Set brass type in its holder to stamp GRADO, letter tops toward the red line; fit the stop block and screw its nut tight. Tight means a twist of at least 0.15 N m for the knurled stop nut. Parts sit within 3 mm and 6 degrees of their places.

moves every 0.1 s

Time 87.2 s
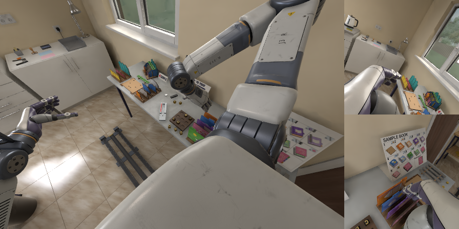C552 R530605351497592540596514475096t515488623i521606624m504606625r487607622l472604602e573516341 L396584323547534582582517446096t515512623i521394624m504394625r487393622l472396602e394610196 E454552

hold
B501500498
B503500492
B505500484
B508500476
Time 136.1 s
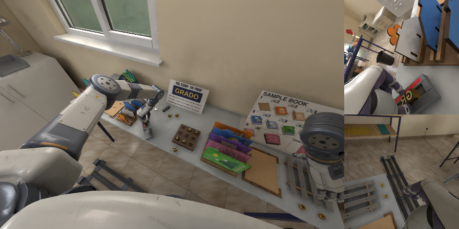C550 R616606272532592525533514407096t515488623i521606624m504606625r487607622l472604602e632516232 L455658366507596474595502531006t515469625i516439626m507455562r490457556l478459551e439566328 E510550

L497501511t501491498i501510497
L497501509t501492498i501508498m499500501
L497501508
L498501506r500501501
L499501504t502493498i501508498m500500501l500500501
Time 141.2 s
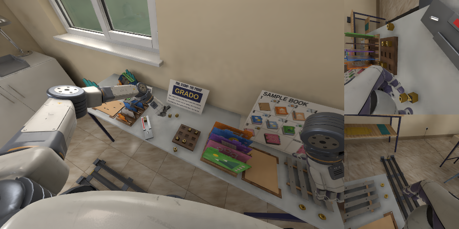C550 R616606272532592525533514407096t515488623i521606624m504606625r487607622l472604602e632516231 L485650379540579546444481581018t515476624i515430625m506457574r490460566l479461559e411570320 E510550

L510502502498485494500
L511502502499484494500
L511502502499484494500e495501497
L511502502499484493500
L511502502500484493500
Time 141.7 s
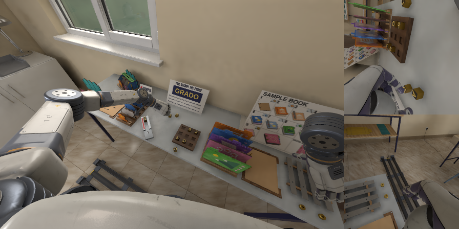C550 R616606272532592525533514407096t515488623i521606624m504606625r487607622l472604602e632516232 L491651381533577555421492560018t515476624i515430625m506457574r490460566l479461559e409572319 E510550

L511503501500483494500
L511505501501484494500
L509509501501487495500
L505514501501491497500
L503513501501495498500
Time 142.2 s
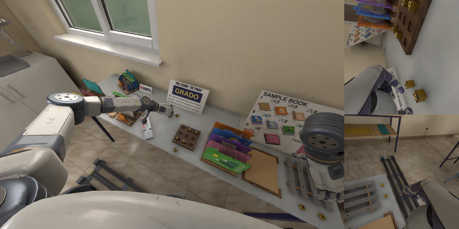C550 R616606272532592525533514407096t515488623i521606624m504606625r487607622l472604602e632516232 L496655382525574563407499537018t515476624i515430625m506457574r490460566l479461559e408576318 E510550

L502507500
hold
hold
L500505500
L500510500
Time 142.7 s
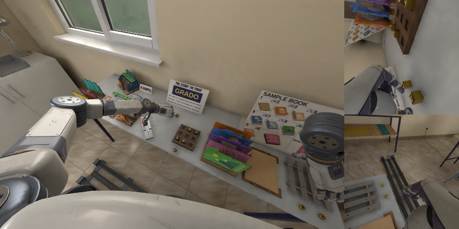C550 R616606272532592525533514407096t515488623i521606624m504606625r487607622l472604602e632516232 L496658382525573564407500536018t515476624i515430625m506457574r490460566l479461559e409579317 E510550

L500512499
L500510499499499500500
L500506500
hold
hold
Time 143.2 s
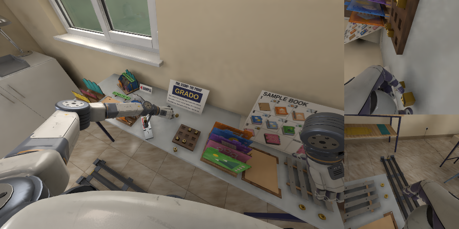C550 R616606272532592525533514407096t515488623i521606624m504606625r487607622l472604602e632516232 L496662382524574563406500535018t515476624i515430625m506457574r490460566l479461559e410582316 E510550

Lt500495500i500505500
Li501509500
Lt500495500i500504500
Lt499495500i500505500
hold
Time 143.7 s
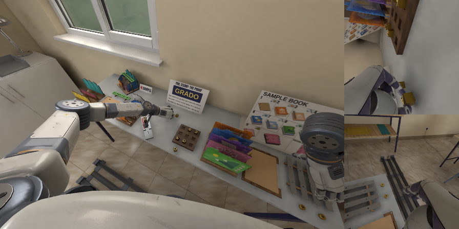C550 R616606272532592525533514407096t515488623i521606624m504606625r487607622l472604602e632516232 L496662382524574563406500535008t515470625i515437626m506457574r490460566l479461559e410582316 E510550

Lt500498500i500501500
Lt501495498i501505498m500500499
Lt501489496i502511496m500500497r500500498l500500498
L500499500t501485495i502515495r500500497l501500497
L499489499m500500497
L496477498501498500500m500500497r500500497l501499497
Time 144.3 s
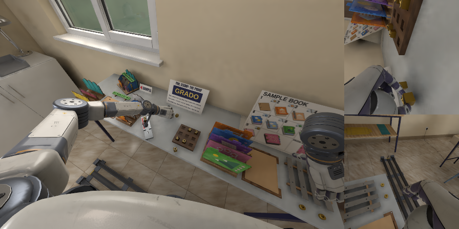C550 R616606272532592525533514407096t515488623i521606624m504606625r487607622l472604602e632516231 L496659381524573564406500535006t515469624i515439625m507456571r490460563l479461557e410580317 E510550

L485474494501492500500m500500497r500500497
L474479487500487500500m500500497l500500498
L467488484499484500500m500500497r500500497l500500498
L465495483499483500500
L464499483500483500500m500500497r500499497l500499498
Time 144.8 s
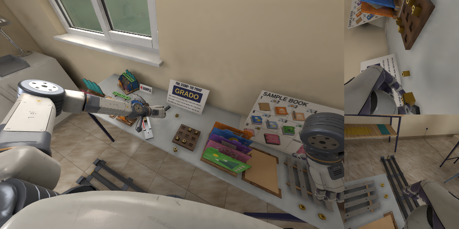C550 R616606272532592525533514407096t515488623i521606624m504606625r487607622l472604602e632516232 L480651374506573568400500509006t515469624i515439625m507456566r491460559l479460553e399562316 E510550

L465500483500483500500
L465500484500482500500e479494485
L465501484500482501500m500499498r499499499l500499499e475503480
L467503484500484501500e477510479
L471506486500486500500e478513478
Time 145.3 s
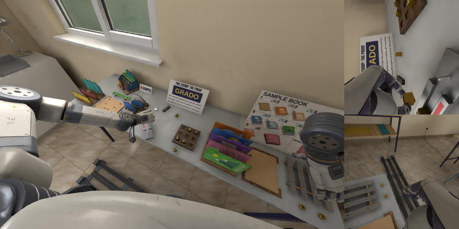C550 R616606272532592525533514407096t515488623i521606624m504606625r487607622l472604602e632516232 L460652366485573566403500477007t515469624i515439625m507455563r490459557l478459552e388560307 E510550

L480509491500490500500r500498499l500499499e485515483
L489511495500494500500
L496508498
hold
L500500500
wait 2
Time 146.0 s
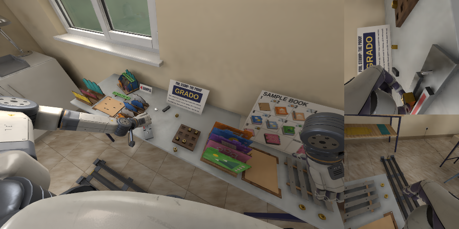C550 R616606272532592525533514407096t515488623i521606624m504606625r487607622l472604602e632516232 L456655364480573565405500470007t515469624i515439625m507455563r490457556l478458551e384565302 E510550

L500501501500500499500
L500502502501500498500
L499504502
L499505502
L500506501
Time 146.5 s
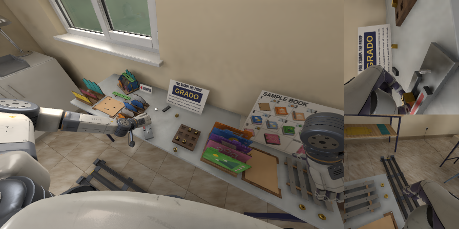C550 R616606272532592525533514407096t515488623i521606624m504606625r487607622l472604602e632516232 L455657365481573566405502470007t515469624i515439625m507455563r490457556l478458551e384567302 E510550

L500506500
L500504502
L499502503
hold
hold
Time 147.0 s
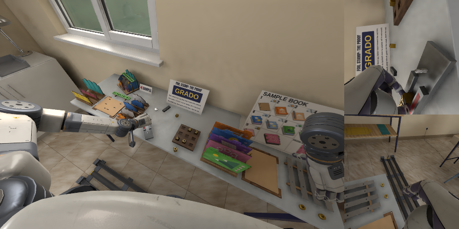C550 R616606272532592525533514407096t515488623i521606624m504606625r487607622l472604602e632516232 L455659365481573565405502470006t515469624i515439625m507455563r490457556l478458551e384569302 E510550

hold
L500500501500499500500t501493498i501507498
L501499501t500499500i500500501
L504491502500499500500t500502500i500498500
L511482504501497501500t500504500i500496500
L526483508503493501500t500504500i500496499
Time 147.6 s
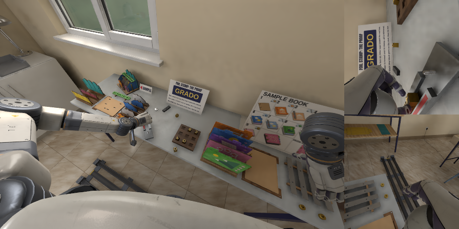C550 R616606272532592525533514407096t515488623i521606624m504606625r487607622l472604602e633516232 L457655366479573565406502467010t515471624i516437625m507455563r490457556l478458551e385567303 E510550

L542491512504489502500i500495500m500500502r500501502l500501501e539505533
L549497515504487503500t500503500m500501506r500501504l500502504e553511538
L551499517504486504500i500498500m500502507l501503504e558515534
L552501515504486504500m499501507r500501506l501501505e563518529
L551501515505486503500i500499500m499500505e565517523
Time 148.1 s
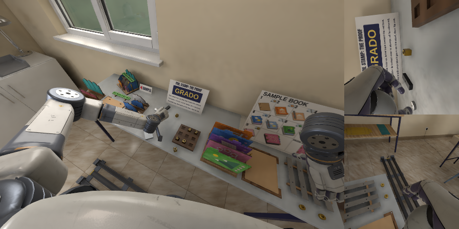C550 R616606272532592525533514407096t515488623i521606624m504606625r487607622l472604602e632516232 L482652374460566563416501446016t515475624i515432625m507457570r490459560l479461555e412573320 E510550

L551501515505486503500m500500502r500500503l500500503
L550502516504487504500m500500502r500500502
L547504515503487504500r500500502l500500502
L541507512503489504500e561515497
L528510508502493502500m500499501
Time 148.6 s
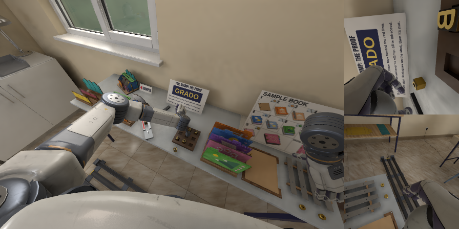C550 R616606272532592525533514407096t515488623i521606624m504606625r487607622l472604602e632516232 L507654381441559555431499427016t515475624i516431625m506457573r490459565l478460559e447582324 E510550

L515512505501496501500r500501501l501501501
L505509502
hold
hold
hold
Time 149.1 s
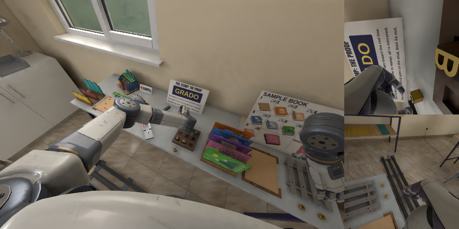C550 R616606272532592525533514407096t515488623i521606624m504606625r487607622l472604602e632517232 L511658382438558554434499425017t515475624i516431625m506456574r490460566l479461560e455586322 E510550

L500505500
L499511501501501500500
L500512500
L500510500
L500506500
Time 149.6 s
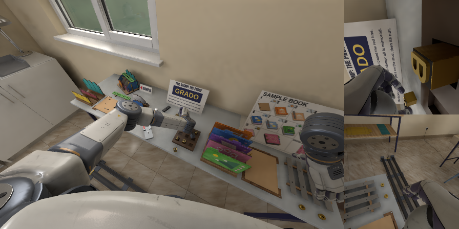C550 R616606272532592525533514407096t515488623i521606624m504606625r487607622l472604602e632517232 L511662382439557555433500425017t515475624i516431625m506456574r490460566l479461560e456588321 E510550

hold
hold
Lt500496500i500505500
Li500509500
L500501500i500504500
Lt500497500i500504500
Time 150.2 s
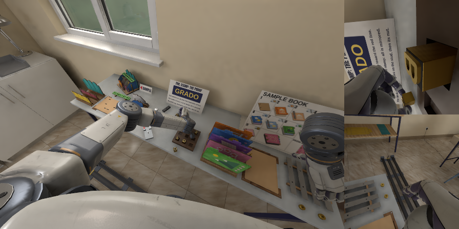C550 R616606272532592525533514407096t515488623i521606624m504606625r487607622l472604602e632517232 L510663383439557555433500425010t515472624i516437625m506456574r490460566l479461560e456589321 E510550

Lt500497500i500503500
Li500503500
Lt500499500
Lt500493498i501508497m500500498r500500498l500499498
Lt501487496i502513495m500500497r500500497l500500497
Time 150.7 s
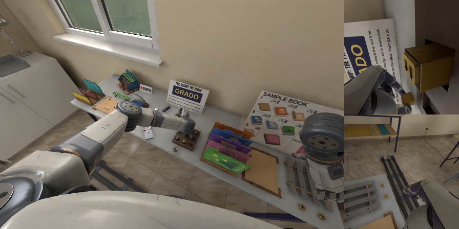C550 R616606272532592525533514407096t515488623i521606624m504606625r487607622l472604602e632517232 L511663382439557555433500425007t515470624i516439625m506456573r490460565l479461559e456589321 E510550

Lt501486496i502514495m500500497l501500497
L499498500t501485496i502514496m500500497r500500497l501500497
L498487499500501500500m500500497r500500497
L494476498500502500500m500500497l500500497
L479475491500506500500i502514495m500500497r500500497e464479511
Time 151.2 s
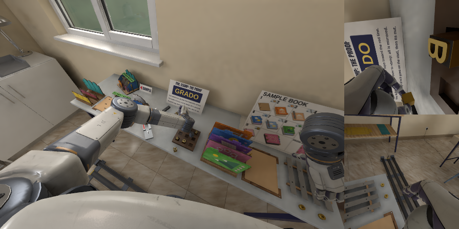C550 R616606272532592525533514407096t515488623i521606624m504606625r487607622l472604602e632516232 L508656382440557556431500427006t515469624i515439625m506456569r491460561l479461555e452586322 E510550

L464480484500510500500e447477509
L453488480500512500500m500500497r500499497l500499498e439478503
L449495478500513500500e437482496
L450500477499513500500e439485490
L450501477499514500500m500500497r499499499l500499499e439485484
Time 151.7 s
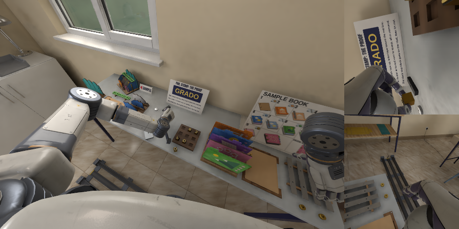C550 R616606272531592525533514407096t515488623i521606624m504606625r487607622l472604602e632516231 L484651371456557569416500446007t515469624i516440625m507456565r491459558l479460552e420575323 E510550

L449501478500514500500e437490475
L449502477500514500500e436495466
L453504478499513500500m500499499r500499499l500499499e441499460
L458506481500511500500e450499460
L470510488500508500500e470501472
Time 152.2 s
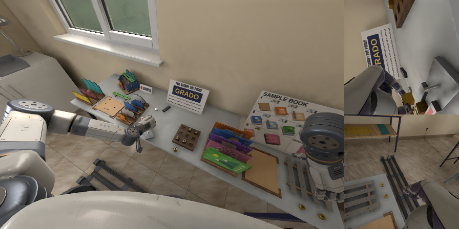C550 R616606272532592525533514407096t515488623i521606624m504606625r487607622l472604602e633517232 L460653360473557577406500466007t515469624i516440625m507455562r490458556l478458551e389572305 E510550

L483512493500505501500
L493508498
hold
hold
L500500500
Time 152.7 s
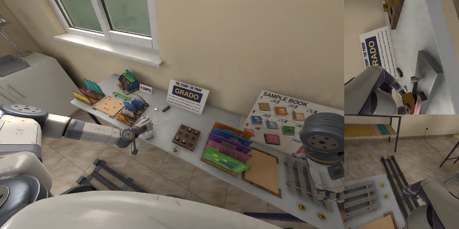C550 R616606272532592525533514407096t515488623i521606624m504606625r487607622l472604602e632516232 L457656359475557578405500469007t515469624i516440625m507455562r490458556l478458551e385573301 E510550

hold
L500501500500502499500
L500503500501503499500
L499505501
L500505501
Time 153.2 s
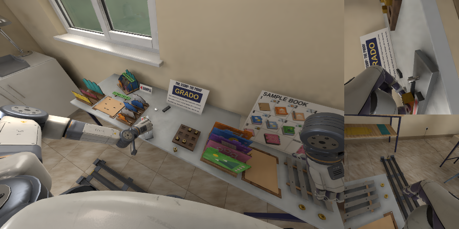C550 R616606272532592525533514407096t515488623i521606624m504606625r487607622l472604602e632517232 L457658360477557579404501472007t515469624i515440625m507455562r490458556l478458551e385573301 E510550

L500505501
L500506501
L499504502
L499502503
hold
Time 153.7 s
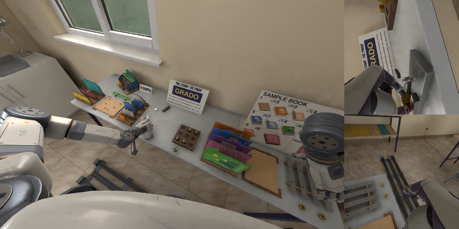C550 R616606272532592525533514407096t515488623i521606624m504606625r487607622l472604602e632517232 L457660361477557579404501472007t515469624i516440625m507455562r490458556l478458551e385575301 E510550

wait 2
Lt501493498i501507498
L500499501t501500500i500500501
L502490499t500502500i500498500
L507482495t500504500i500496500
L518483484500501499500t499506500i499493499m500500502r500501502l500501501e502493505
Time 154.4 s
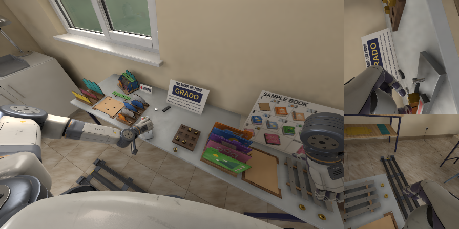C550 R616606272532592525533514407096t515488623i521606624m504606625r487607622l472604602e632516232 L459655359477557579404501472012t515472624i515436626m507455562r490458556l478458551e385573301 E510550

L529490473i499493499m500503504l501503503e509501510
L535495468500502500500t500502500i500496500m500501505r500501506l501502505
L537498467m500501507
L537499467500501501500m500500506l500500502
L537500466499502501500m500500502r500500502l500500502e528519515
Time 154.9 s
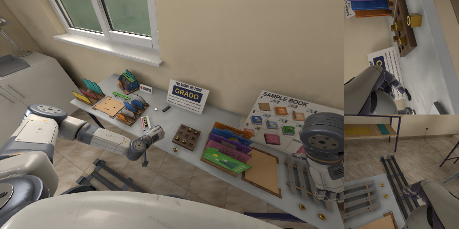C550 R616606272532592525533514407096t515488623i521606624m504606625r487607622l472604602e632516232 L478652341479557580403501475017t515475624i515431626m507457571r490459562l479461556e393579307 E510550

L536501467m499500502r500500502e530520514
L537500467500501500500m499500502r500500502l500500502e533523512
L537501466500501500500r500500502l500500502e535526509
L536501467500502500500m500500502r500500502e537526506
L533503470l501500502e535525503
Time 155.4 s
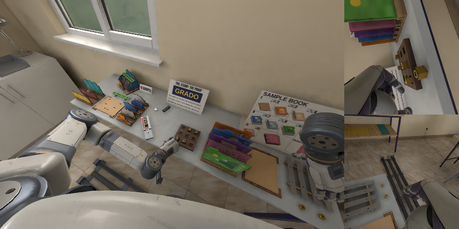C550 R616606272532592525533514407096t515488623i521606624m504606625r487607622l472604602e632516232 L498653323482557580403500477017t515475624i515431626m506457573r490459565l478461559e411591312 E510550

L528506475500501500500e532523500
L519511483e523518498
L510513491
L504508496
hold
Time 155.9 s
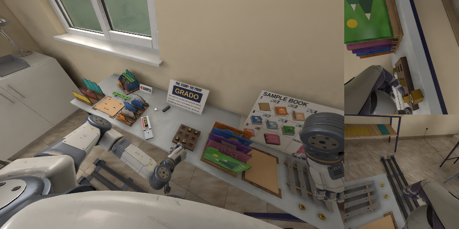C550 R616606272532592525533514407096t515488623i521606624m504606625r487607622l472604602e632516232 L505657316482557580402500478017t515475624i515431626m506457574r490459566l479461560e422600312 E510550

hold
L500506500
L500510500
L500512500
L500510501500499500500
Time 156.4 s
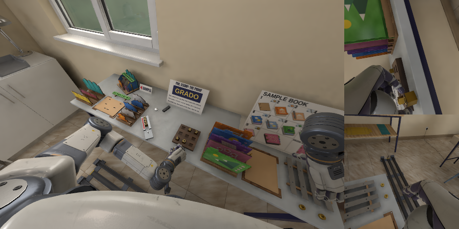C550 R616606272532592525533514407096t515488623i521606624m504606625r487607622l472604602e632516232 L505661316482557580402500478017t515475624i515431626m506457574r490459566l479461560e422601310 E510550

hold
L500501500
Lt500496500i500505500
L500501499
L500501500t500496500i500506500
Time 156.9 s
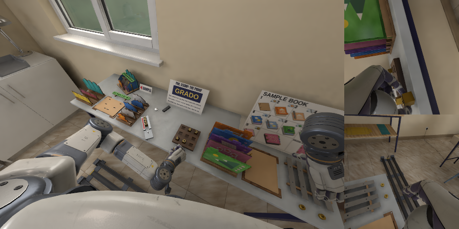C550 R616606272532592525533514407096t515488623i521606624m504606625r487607622l472604602e632516232 L505662316481557580403500477011t515472624i516435626m506457574r490459566l479461560e423602310 E510550

Lt500496500i500506500
hold
Lt500497500
Lt500496499i501506498l500500499
Lt501490497i502512496m500500497r500500497l500500498
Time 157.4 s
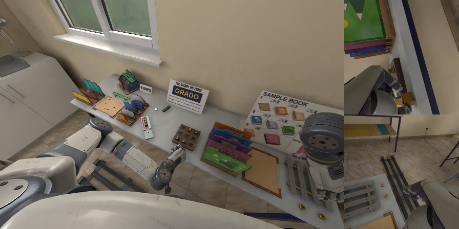C550 R616606272532592525533514407096t515488623i521606624m504606625r487607622l472604602e632516232 L505662317481557580403500477007t515470624i516439626m506457574r490459566l479461559e423602310 E510550

L500498500t501485495i502516494l500500497
L498487501m500500497r500500497
L494476505t501485496i502516495m500500497r500500497l501499497e492485508
L482475515500499500500m500500497r500500497e480476508
L469480525500498500500m500500497r500500497l501499498e466471504
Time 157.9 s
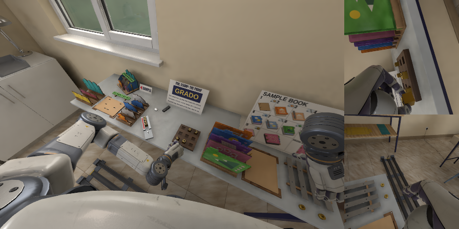C550 R616606272532592525533514407096t515488623i521606624m504606625r487607622l472604602e632517232 L499654321481558579403500476006t515470624i516440626m506456569r490459561l479460555e418596312 E510550

L462489531500498500500m500500497r500500497l500500498e459470498
L459496534500498500500t501486496i502513495m500500497l500500498e458471493
L458499535500498500500t501488497i502511496m500500497r500499497l500500498e461471490
L458500534500497500500t501489497i502510496m500500497l500499498
L458500534i502510497
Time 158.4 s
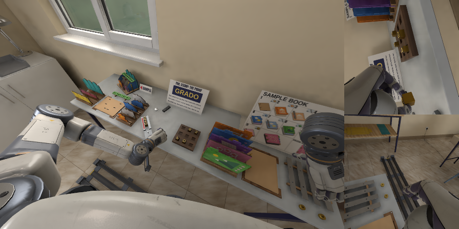C550 R616606272532592525533514407096t515488623i521606624m504606625r487607622l472604602e632516232 L477652339477558579404500472007t515470624i516440625m506456564r491459557l479459552e396581308 E510550

L458501534500498500500t501487496i502512496m500499498r499499499
L461502532500498500500t501485495i502514495l500499499e477481486
L465504529500498500500t501485495i502515494r499499499e484484490
L476508521r500499499e491494493
L486512512500499500500i502515495
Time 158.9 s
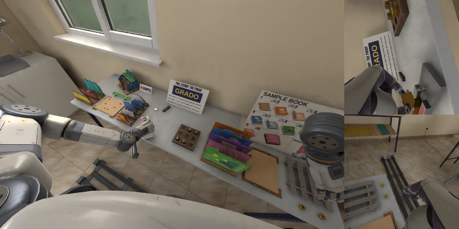C550 R616606272532592525533514407096t515488623i521606624m504606625r487607622l472604602e632516232 L460655354475558578405500470007t515470624i516440625m506455563r490458556l478458551e385572301 E510550

L494509504
hold
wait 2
L500500500
L500500500500501500500
L499501501500503499500
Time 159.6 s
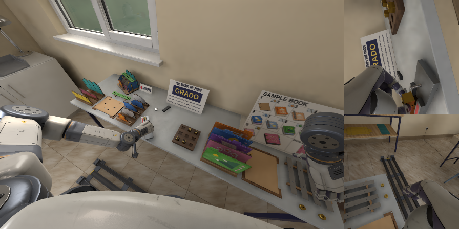C550 R616606272532592525533514407096t515488623i521606624m504606625r487607622l472604602e632516231 L459656355475558578405500470007t515469624i515440625m506455563r490457556l478458551e385573301 E510550

L499503501500504498500
L499505501
L500506501
L500506501
L500504502
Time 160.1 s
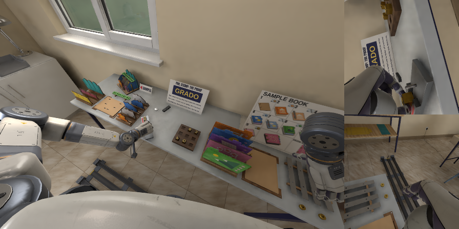C550 R616606272532592525533514407096t515488623i521606624m504606625r487607622l472604602e632516231 L459659355479558579404502473007t515469624i516440625m506455563r490457556l478458551e384574300 E510550

L500503503
L499501503
hold
hold
Lt501489497i502511496
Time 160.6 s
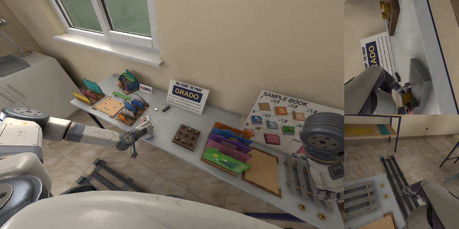C550 R616606272532592525533514407096t515488623i521606624m504606625r487607622l472604602e632516232 L458659356479558579404502473007t515469624i516440625m506455563r490457556l478458551e384575300 E510550

L500499502500499500500t501496499i501504499
L501489503499498500500t500501500i500499500
L502480505498497499500t499503500i499497500
L505481509495492498500t499505500i499495500e504488508
L508489511491488497500t499507500i499491499m500501505r500500503l500502504e513490516
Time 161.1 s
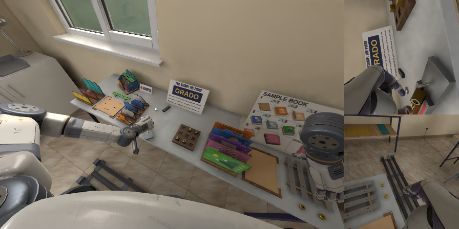C550 R616606272532592525533514407096t515488623i521606624m504606625r487607622l472604602e633517232 L460653359473563573407502464013t515474624i515436626m506455563r490457556l478458551e385571302 E510550

L510494512490486496500t500503500i500494500m500501504r500501504l500501503
L509498512490485495500m500501508r500502507l501502506
L509498513490485495500r500501504l500500503
L508498513491485495500m500499504r500499504l500500503
L509498513491485494500m500500502r500500502l500500502
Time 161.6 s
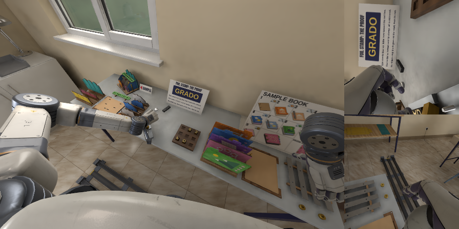C550 R616606272532592525533514407096t515488623i521606624m504606625r487607622l472604602e632516232 L464652365463578551420501440017t515476624i515430626m506456571r490458563l478460557e393569310 E510550

L509499513492485493500m500500502r500500502
L508499513492485493500m500500502
L508499513492485492500m500500502r500501501l500500501e514498510
L508498513493486491500r500501501e513498509
L507499513494486492500r500501501e511500507
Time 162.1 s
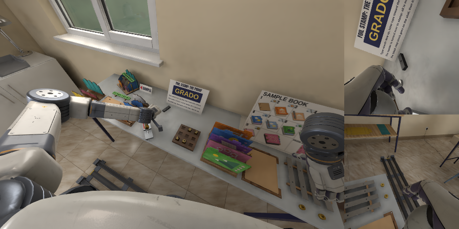C550 R616606272532592525533514407096t515488623i521606624m504606625r487607622l472604602e632516232 L469652371464589528440501420017t515476624i515430626m507457574r490460565l478460559e400569315 E510550

L507498513494485491500l501501501
L507499513494485491500r500500501
L506499513495485491500
L506499513496485490500
L506500512496485490500
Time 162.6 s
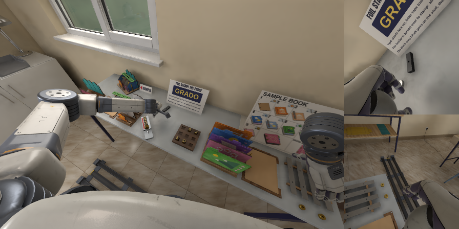C550 R616606272532592525533514407096t515488623i521606624m504606625r487607622l472604602e632516232 L473652377476597510466501406017t515476624i515430626m507457574r490460566l479461560e406571318 E510550

L506500512497486490500
L506499512498486490500
L506499512498485490500e506503502
L506500511498485489500e507503503
L506500511499486489500
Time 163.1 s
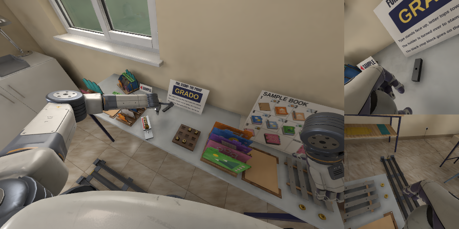C550 R616606272532592525533514407096t515488623i521606624m504606625r487607622l472604602e632516232 L477652383494600501493500400017t515476624i515430626m507457574r490460566l479461560e410573319 E510550

L505500511500485489500
L506499511501485489500
L506500511501485490500
L506501511502485490500
L506501510503485489500
